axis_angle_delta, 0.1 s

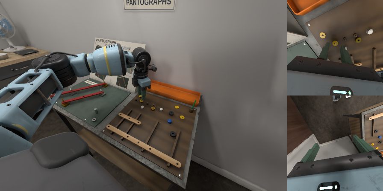R 384 -198 228, 0 0 -100, 0 100 0, 110. L 574 311 50, -1 -1 -100, -49 -87 1, 35. Base. Head 34 39. Camera 210 48 415, 64 44 -63, 56 -83 0

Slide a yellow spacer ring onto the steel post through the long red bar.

left position: 0.0 0.0 -0.8
base: 0.0 0.0 0.0
